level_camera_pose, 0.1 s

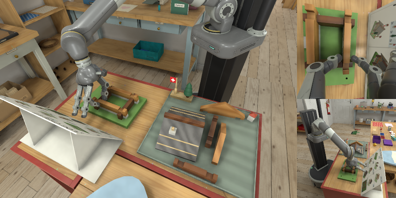R -255 557 552, 18 95 -24, -47 -13 -87, 27, tips 0 -26 176, 30 124 158, 0 24 178, -30 124 158. Camera 633, -4 71 70, 100 5 0
R436639388518595476453487413027t500500500i500500500m500500500r500500500

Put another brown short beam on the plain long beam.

R439634388519596477455488411027r500501499
